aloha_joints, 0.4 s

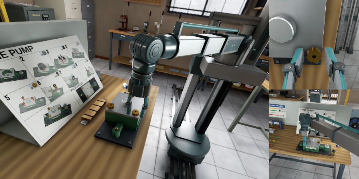R joints 35 91 167 167 0 -91 142, 703 -451 94, 0 0 -100, -6 100 0, 37. Torso joints 676. Base. Camera 1087 -390 411, -85 -17 -51, -26 96 12
[0.604, 1.590, 0.167, 0.167, -0.001, -1.590, 2.474, 0.39, 0.676, 0.000, 0.000, 0.000]

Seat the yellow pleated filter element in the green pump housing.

[0.632, 1.639, 0.142, 0.142, -0.019, -1.585, 2.062, 0.55, 0.676, 0.000, 0.000, 0.000]
